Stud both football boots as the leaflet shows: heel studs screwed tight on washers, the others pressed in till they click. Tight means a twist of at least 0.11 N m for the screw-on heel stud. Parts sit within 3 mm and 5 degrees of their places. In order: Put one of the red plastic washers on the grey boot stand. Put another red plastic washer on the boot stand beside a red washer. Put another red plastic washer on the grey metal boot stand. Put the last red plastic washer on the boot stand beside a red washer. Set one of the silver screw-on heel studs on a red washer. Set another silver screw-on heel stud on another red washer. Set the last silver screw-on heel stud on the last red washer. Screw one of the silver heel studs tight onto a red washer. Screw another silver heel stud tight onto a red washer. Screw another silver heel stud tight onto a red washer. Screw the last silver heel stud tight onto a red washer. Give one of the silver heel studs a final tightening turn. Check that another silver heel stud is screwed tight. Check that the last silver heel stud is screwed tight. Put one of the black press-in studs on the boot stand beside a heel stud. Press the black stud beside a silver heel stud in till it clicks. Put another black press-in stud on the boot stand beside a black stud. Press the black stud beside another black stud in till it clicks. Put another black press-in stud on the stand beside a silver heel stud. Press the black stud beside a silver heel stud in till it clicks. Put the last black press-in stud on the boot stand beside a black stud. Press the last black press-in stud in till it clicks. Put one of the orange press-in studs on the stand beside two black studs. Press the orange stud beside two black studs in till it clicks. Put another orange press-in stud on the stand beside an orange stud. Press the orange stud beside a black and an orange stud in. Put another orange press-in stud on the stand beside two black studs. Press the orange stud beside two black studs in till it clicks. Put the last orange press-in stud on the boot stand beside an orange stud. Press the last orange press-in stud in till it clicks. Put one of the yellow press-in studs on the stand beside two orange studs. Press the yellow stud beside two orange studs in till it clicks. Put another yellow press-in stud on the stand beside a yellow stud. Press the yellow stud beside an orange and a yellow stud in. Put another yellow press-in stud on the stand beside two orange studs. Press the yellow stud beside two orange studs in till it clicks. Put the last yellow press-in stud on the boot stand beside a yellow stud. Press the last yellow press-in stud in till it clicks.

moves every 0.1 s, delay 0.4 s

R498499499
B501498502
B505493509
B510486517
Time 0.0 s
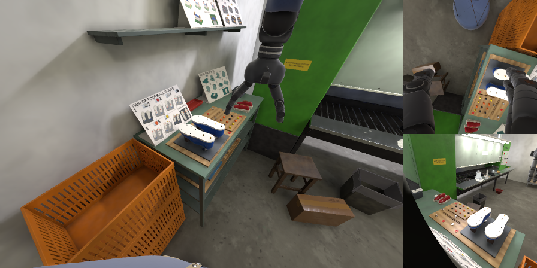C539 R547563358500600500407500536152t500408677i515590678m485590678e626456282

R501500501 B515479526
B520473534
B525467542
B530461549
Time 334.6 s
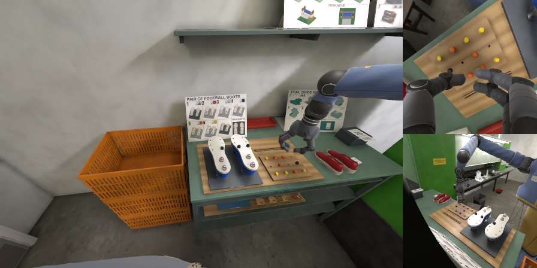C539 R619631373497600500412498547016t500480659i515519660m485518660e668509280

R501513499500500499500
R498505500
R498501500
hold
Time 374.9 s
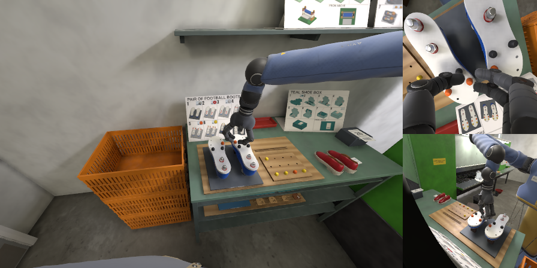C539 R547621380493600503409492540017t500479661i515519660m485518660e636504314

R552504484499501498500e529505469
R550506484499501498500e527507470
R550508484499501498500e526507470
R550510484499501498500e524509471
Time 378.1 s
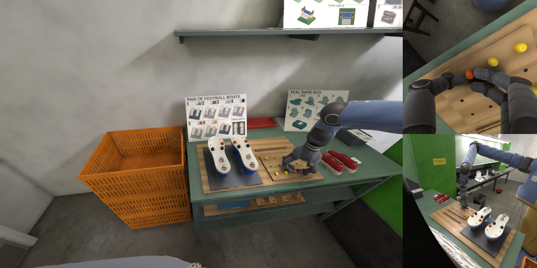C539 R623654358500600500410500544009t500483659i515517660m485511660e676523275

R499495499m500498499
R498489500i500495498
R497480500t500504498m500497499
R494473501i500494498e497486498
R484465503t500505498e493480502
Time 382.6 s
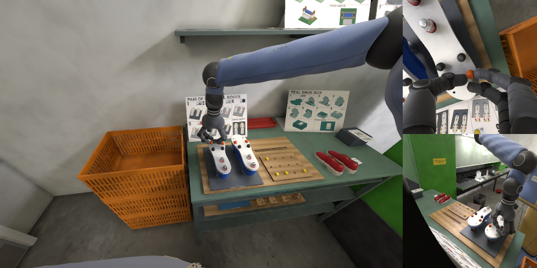C539 R514626384500600500406500534004t500484659i515517661m485505658e603505333

R498502500
hold
R499499499
R499499499
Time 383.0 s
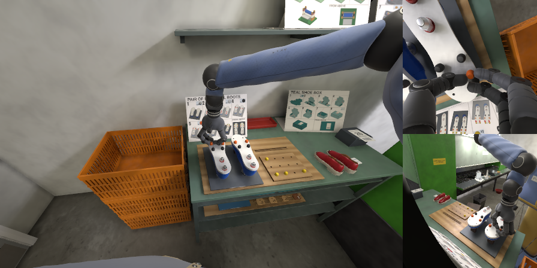C539 R514627384500600500406500534004t500484659i515517661m485505658e603506334

hold
hold
R499500499t500502499i500496498
R499501499t500501500i500499500
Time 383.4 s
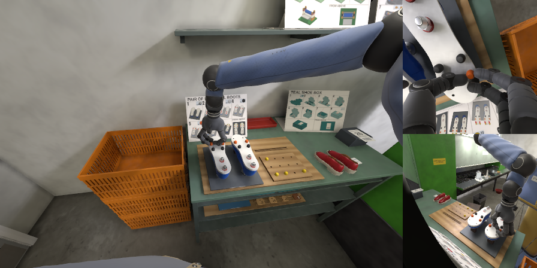C539 R514628384500600500406500534004t500484659i515517661m485505658e603506334

Rt500498500i500502500m500502500
R499498500t500497500i500503500m500503500
R499493500500500501500t500495500i500504500m500505500
R498489499501500502500i500504500m500505500
R495488499502500503500i500501500m500509501
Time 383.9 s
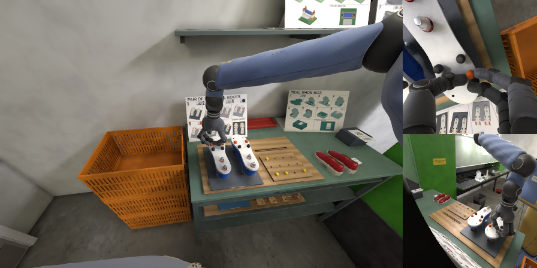C539 R514628384500600500406500534005t500484659i515517661m485505658e604507334

R491490499502500504500i500498499m500508501
R488494499501500504500t500500499m500507501e505502498
R486498498501500504500m500504501e503504500
R489504499501500503500t500501500i500499500
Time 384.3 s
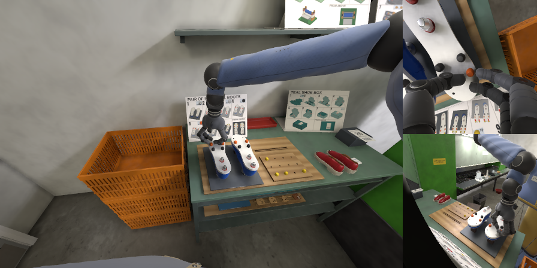C539 R513625384498600501406498534014t500480659i515521661m485510658e605506333

R495509499
R499513499
R499513499
R498512500t500498503
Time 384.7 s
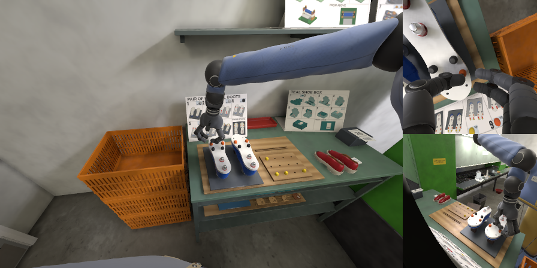C539 R508623384492600503406492534017t500479658i515519660m485518659e607506332

Rt500497506
Rt500496507
Rt500495508
Rt500495509
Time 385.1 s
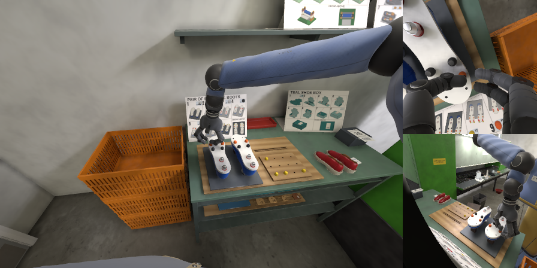C539 R508626385492600503407492535013t500483654i515519660m485518660e607508334

R497503500t500494509
R499497500t500494510
R513492499t500493509
R530488498500500500500e526492485
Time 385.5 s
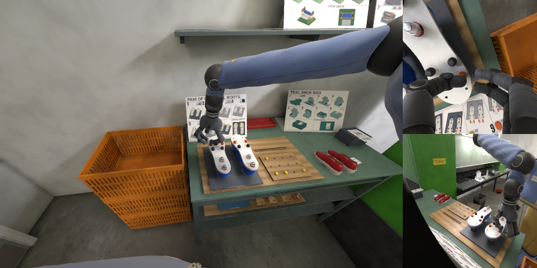C539 R508626385493600503407492535014t500482654i515519660m485518660e606508334

R545489497e535490479
R551492496t500502497
R554495495499500499500t500504495
R553497496499500498500t500504495
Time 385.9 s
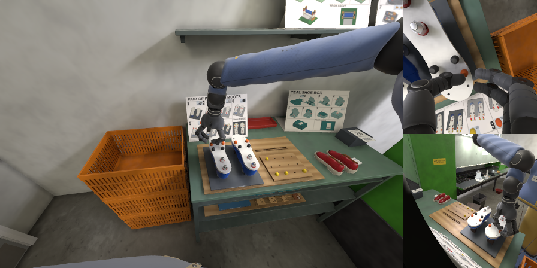C539 R513624384493600503406492535018t500478663i515519660m485518660e609507332

R551498497499500498500t500502497e530497478
R551498497499500498500e528496478
R552499497499500498500e528499478
R553501497499500498500e528502478
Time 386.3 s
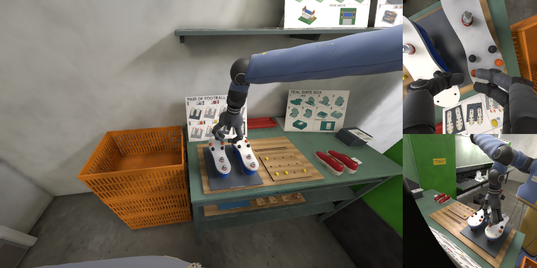C539 R534621383493600502406493535018t500479661i515519660m485518660e624504323

R553505497500500497500e526504479
R552508497500500497500e524505480
R550513497e523509482
R547519497499500498500e522511484
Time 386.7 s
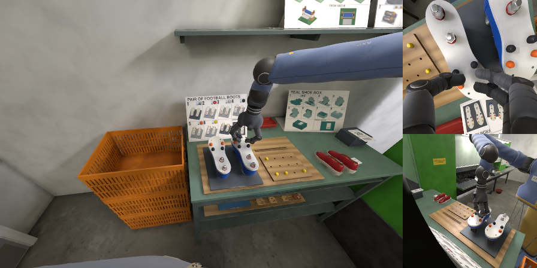C539 R557621382495600501406495534016t500480659i515519660m485518660e638503312

R542528497
R534535498500500498500
R522537498500500498500
R512535499
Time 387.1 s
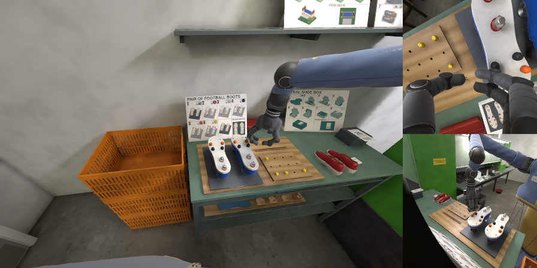C539 R580626381497600501406497534016t500480659i515519660m485518660e649505303

R504525499e500514506
R500514499e499508504
R498505499
R498502499
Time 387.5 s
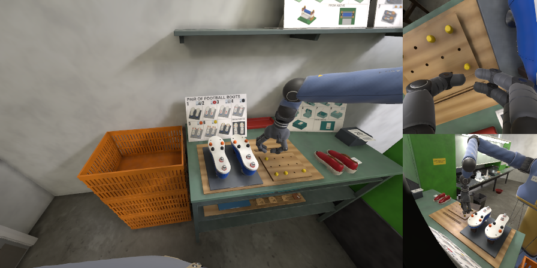C539 R593641380499600500406499534016t500480659i515519660m485518660e655513300

hold
hold
hold
R499507499
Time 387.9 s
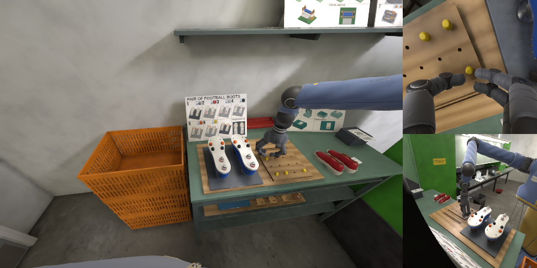C539 R594647380499600500406499534016t500480659i515519660m485518660e656517302

R500515498
R501515498
R500508499t500504500i500496500m500496501
R499503499t500505500i500495500
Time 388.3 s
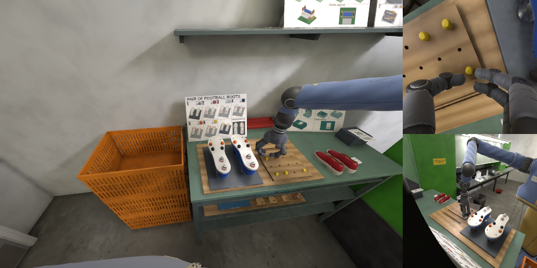C539 R594647380499600500406499534016t500480659i515519660m485518660e656517302

R498501499i500495500m500495500
Rt500499500i500500499m500495500
Rm500495500
Rm500495500
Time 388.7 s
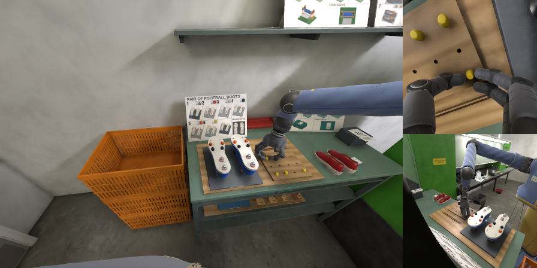C539 R594653380499600500406499534013t500482659i515517660m485517660e656521302

Rm500495500
Rt500502499i500499500m500500499
Rt500503498i500497499m500500499
Rt500505498i500496499m500499498
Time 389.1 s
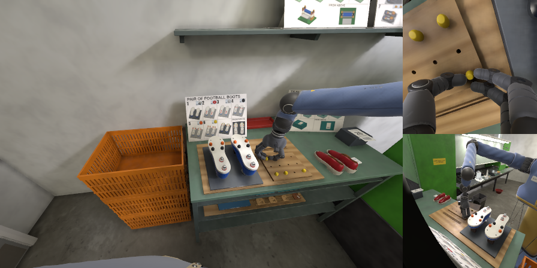C539 R594653380499600500406499534009t500482659i515517660m485511660e656521303

R499494500
R499488500i500496499m500498499
R498479500i500494498m500498500
R496471500e497483497
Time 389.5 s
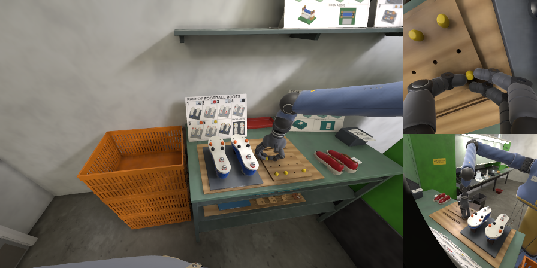C539 R594654380499600500406499534007t500483658i515516660m485509659e656521303

R491459504t500504498
R485452508t500505498
R476453514
R467459519e472479518
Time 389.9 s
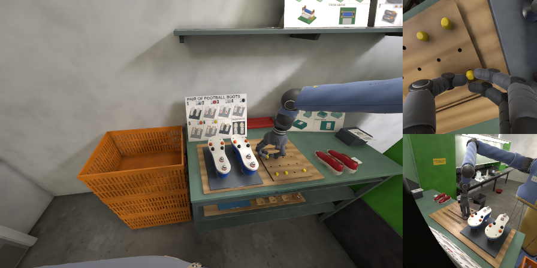C539 R594648380499600500406499534006t500484658i515517660m485507658e656519302

R461470524e465483525
R456479527
R457487527
R461493524i500493497m500499500
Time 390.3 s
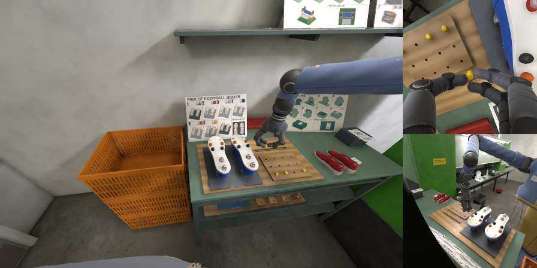C539 R586629385499600500406499534005t500484659i515517661m485507658e652509302

R468497519
R474500514e477502518
R484503508
R492504503
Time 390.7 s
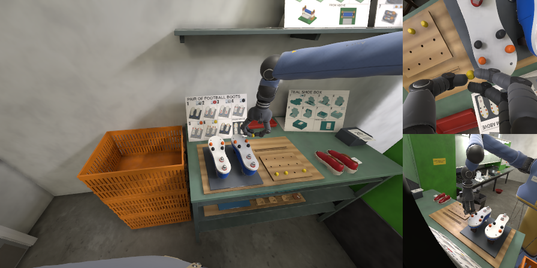C539 R569621396500600500406500534005t500484659i515517661m485506658e637503313

R498503500
hold
hold
R498499499
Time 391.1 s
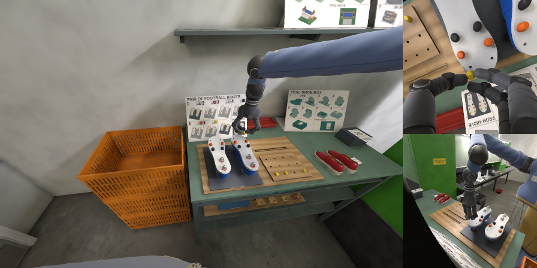C539 R561622401500600500406500534005t500484659i515517661m485506658e628504320

hold
hold
hold
hold
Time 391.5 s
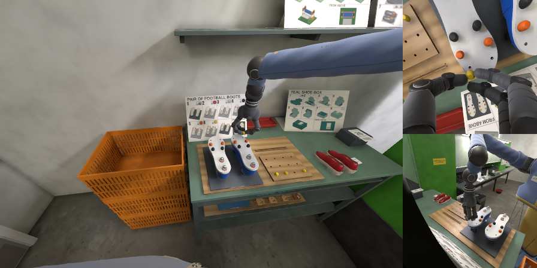C539 R560623401499600500406499534005t500484659i515517661m485506658e627504321

hold
R499502497
R498505495
R499506495
R499504497
R499503498
R498502499t500504498i500492496
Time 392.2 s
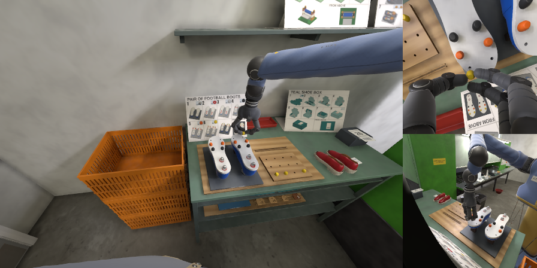C539 R560624401499600500406499534005t500484659i515517661m485506658e628505320

R498503499
R498503499
R499502499
hold
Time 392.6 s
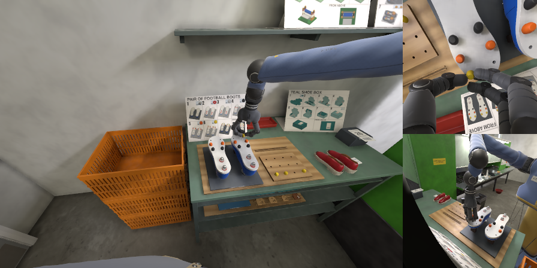C539 R560626400499600500406499534005t500484659i515517661m485506658e629506321

hold
hold
R499500500t500502499i500496498
R499501500t500501500i500499500
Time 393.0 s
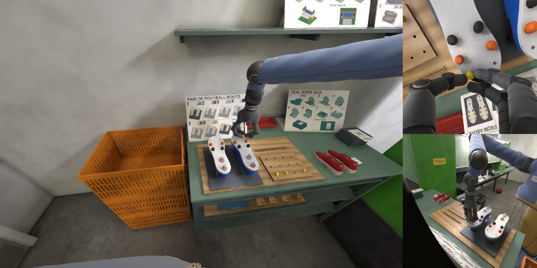C539 R560628400499600500406499534005t500484659i515517661m485506658e629507321

R499500499t500498500i500502500m500502500
R499497499t500497500i500503500m500503500
R498493499t500495500i500504500m500505500
R497489499501500501500i500504500m500505500
R495488499501500503500t500498500i500501500m500509501
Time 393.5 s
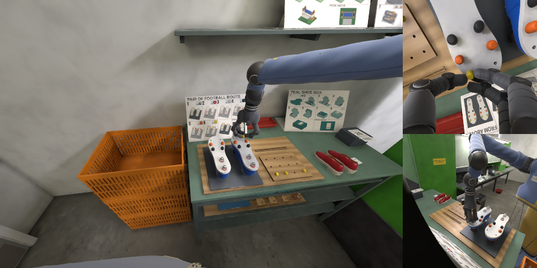C539 R560628400499600500406499534005t500484659i515517661m485506658e629508321

R492489499501500504500i500498499m500508501
R488493500502500504500
R486498500502500504500m500503501
R490505500t500501500
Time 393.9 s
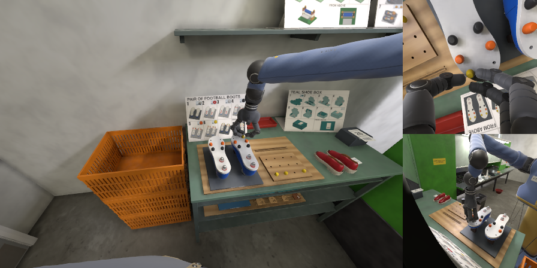C539 R560626399499600501406499534013t500480659i515520661m485510658e630507320

R495509500e502508502
R498511499m500501500e501509503
R498514499500500501500e502510503
R498513500
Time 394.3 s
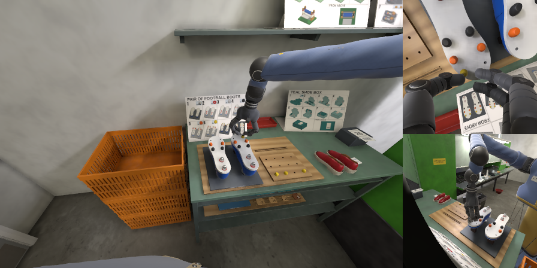C539 R556623400493600503406492534017t500479659i515519660m485517659e632508319

R497511500t500498505
Rt500497506
Rt500496507
R496509500t500496508
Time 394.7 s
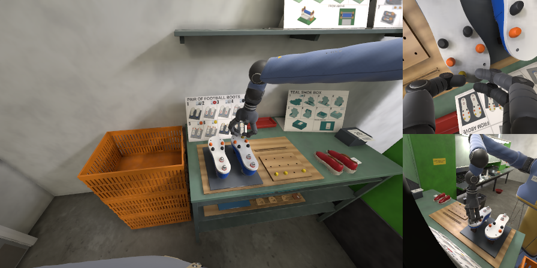C539 R555626400492600503406492534014t500482655i515519660m485518660e632509320

R496504500
R498497498500500501500t500496509
R507490490t500496508
R517485479500501500500t500496506
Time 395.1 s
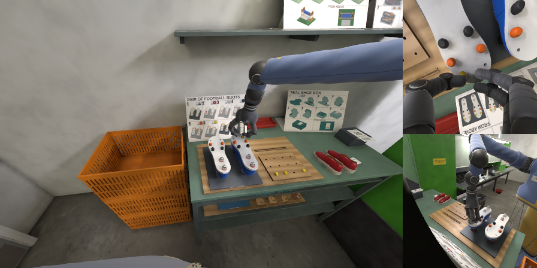C539 R555626400493600503406492534014t500482654i515519660m485518660e632509321

R528486467500502500500t500498501
R533493461500502499500t500502496e533495469
R536500459499502498500e533497468
R535503460498502498500t500502496e531500469
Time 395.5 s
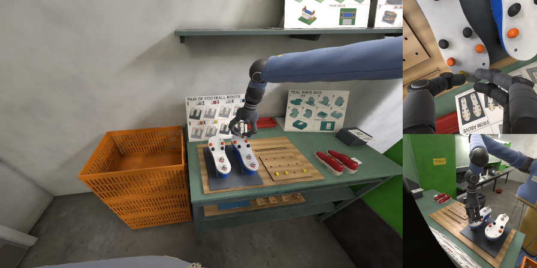C539 R556624398493600502406492534017t500479661i515519660m485519660e633508318

R535506461498502498500e531503469
R534509462498502498500e530506469
R534514462498503498500e528509470
R533519462498503498500e526512472
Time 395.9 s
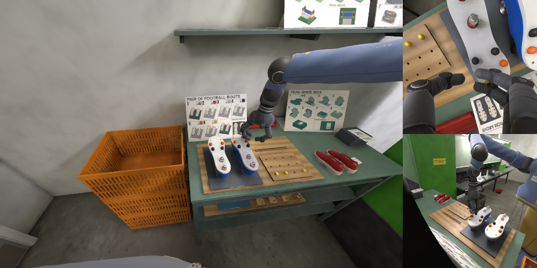C539 R570621384494600503407493537017t500479660i515519660m485519660e647505305

R529526467499502498500
R524533472499502498500
R516537481499502498500
R509534489499501498500e506519501
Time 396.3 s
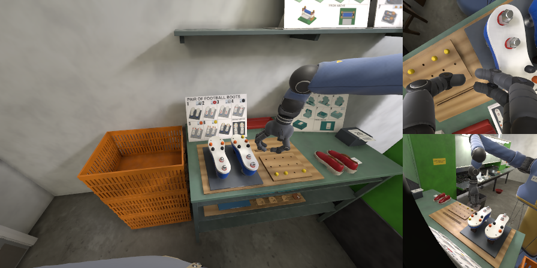C539 R586626367496600502409496541016t500480659i515519660m485519660e660507291

R503525495
R500514498
R499506498
hold
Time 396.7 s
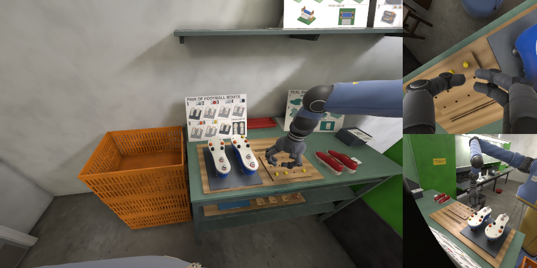C539 R596639356498600501410498544016t500480658i515519660m485519660e669515284

hold
hold
hold
R499508501
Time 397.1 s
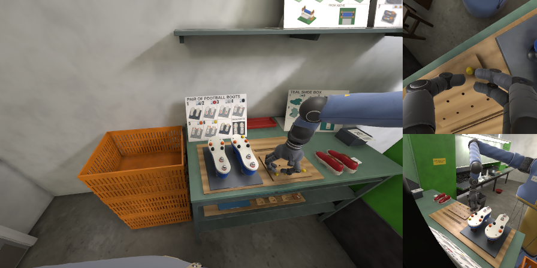C539 R598647354500600500410500544016t500480658i515519660m485519660e669519285

R499516501
R499515500
R499508500t500504500i500496500m500496500
R499503499i500495500m500495500
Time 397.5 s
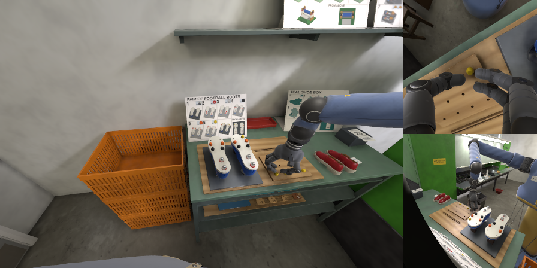C539 R598647354500600500410500544016t500480658i515519660m485519660e669519285

Rt500504500i500495500
R498500499t500499500i500501500m500495500
Ri500501500m500495500
Rm500495500
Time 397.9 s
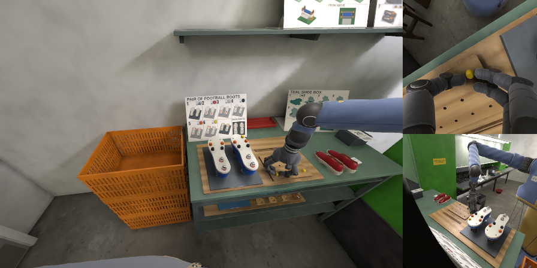C539 R598653355500600500410500544013t500482658i515517660m485517660e669523286

Rm500495500
Rt500501500i500499500m500501500
Rt500503499i500498499m500501500
R499499499t500505498i500496498m500500499
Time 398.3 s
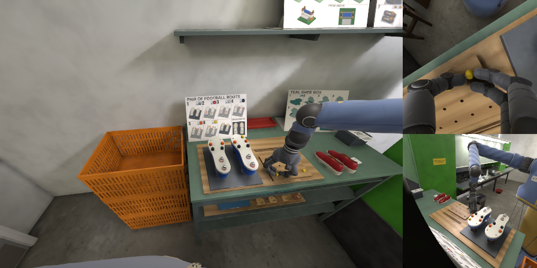C539 R598654355500600500410500544009t500482658i515516660m485511660e669523287

R499495499m500498498
R499489500t500505498i500495498m500497498
R498482500e498488497
R497474501m500498500
R493464505
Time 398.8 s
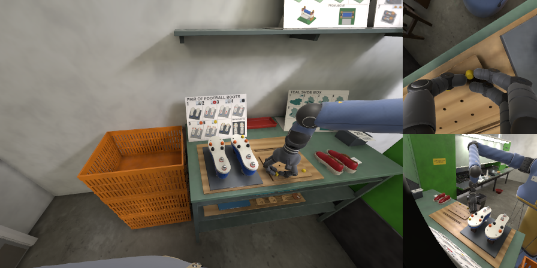C539 R598654354500600500410500544008t500483658i515516660m485510660e669523287

R488457510i500494498
R480457516e484475510
R473460522
R467467527
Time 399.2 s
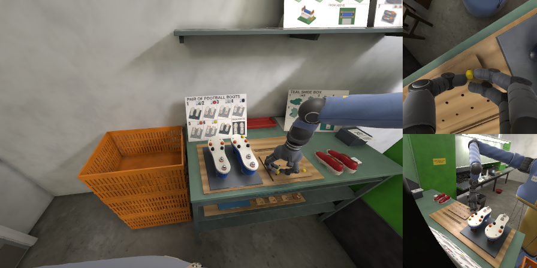C539 R597647355500600500410500544006t500484658i515516660m485507658e669518285

R464474530
R463481532e468490532
R461485533500501500500e461482532
R460488533e457478531
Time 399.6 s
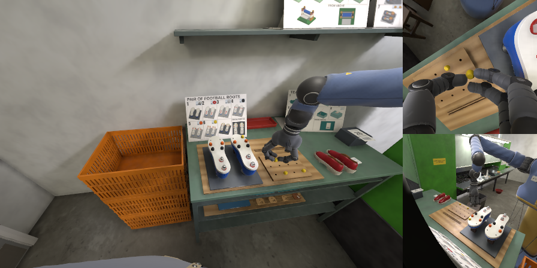C539 R590630361500600500410500544005t500484659i515516660m485506658e662508289

R460490533e459486530
R460493534e462498531
R461497533e464504530
R464499530e466504527
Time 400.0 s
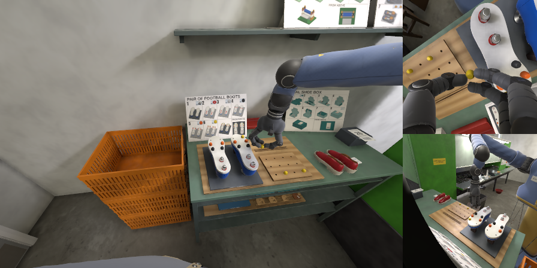C539 R574621375500600499410500544005t500484659i515516660m485506658e648501302

R468501526e470507524
R475504520
R482508514
R491508507
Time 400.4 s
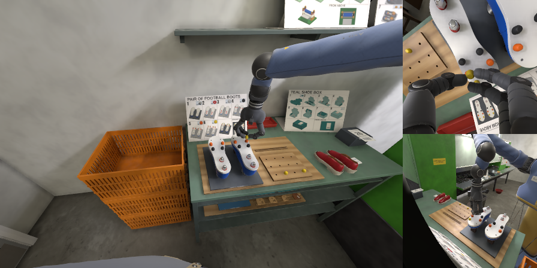C539 R558618389500600499410500544005t500484659i515516660m485506658e630497315

R497507502
hold
R498501499
hold
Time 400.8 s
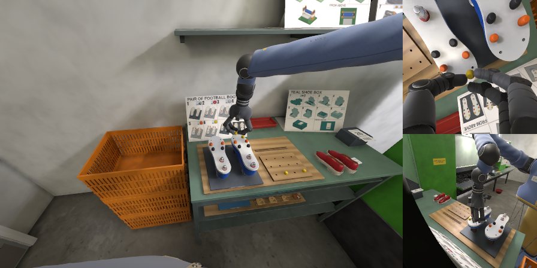C539 R548621398500600499410500544005t500484659i515516660m485506658e620500323

R498499499
hold
hold
hold
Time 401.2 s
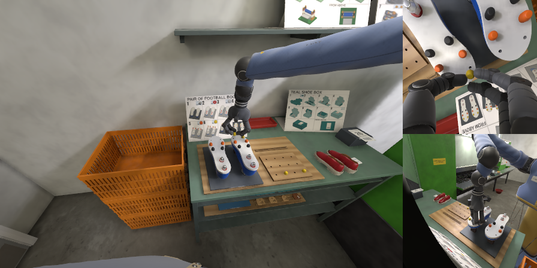C539 R547623399500600500410500544005t500484659i515516660m485506658e619501324

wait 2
R498502498
R498505496
R498506496
R498504497
R498503499
